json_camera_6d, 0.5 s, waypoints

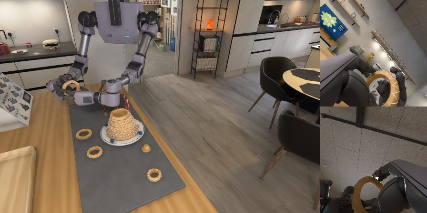R -471 -95 1003, 73 37 -58, -9 -78 -62, 96, tips 15 -12 123, 26 105 125, 5 107 126, -12 42 62, -27 39 56. L -460 -88 991, -78 -34 53, 63 -31 72, 86, tips 15 4 125, 25 -98 127, 5 -95 125, -12 -42 56, -28 -40 51. Base. Camera 1583, 1 -85 -53
{"right": {"position": [-0.471, -0.095, 1.003], "rotation": [0.676, -0.505, 0.537, -0.095, -0.782, -0.616], "gripper": 0.096, "thumb": [0.015, -0.012, 0.123], "index": [0.026, 0.105, 0.125], "middle": [0.005, 0.107, 0.126], "ring": [-0.012, 0.042, 0.062], "little": [-0.027, 0.039, 0.056]}, "left": {"position": [-0.460, -0.088, 0.991], "rotation": [0.083, -0.888, -0.453, 0.625, -0.307, 0.717], "gripper": 0.086, "thumb": [0.015, 0.004, 0.125], "index": [0.025, -0.098, 0.127], "middle": [0.005, -0.095, 0.125], "ring": [-0.012, -0.042, 0.056], "little": [-0.028, -0.040, 0.051]}, "base": [0.000, 0.000, 0.000]}

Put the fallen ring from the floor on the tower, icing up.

{"right": {"position": [-0.490, -0.105, 1.018], "rotation": [0.676, -0.505, 0.537, -0.095, -0.782, -0.616], "gripper": 0.096, "thumb": [0.015, -0.012, 0.123], "index": [0.026, 0.106, 0.124], "middle": [0.005, 0.106, 0.126], "ring": [-0.011, 0.040, 0.066], "little": [-0.027, 0.038, 0.059]}, "left": {"position": [-0.460, -0.088, 0.991], "rotation": [0.083, -0.888, -0.453, 0.625, -0.307, 0.717], "gripper": 0.071, "thumb": [0.015, -0.004, 0.127], "index": [0.025, -0.098, 0.127], "middle": [0.005, -0.089, 0.125], "ring": [-0.012, -0.042, 0.056], "little": [-0.027, -0.039, 0.051]}, "base": [0.000, 0.000, 0.000]}
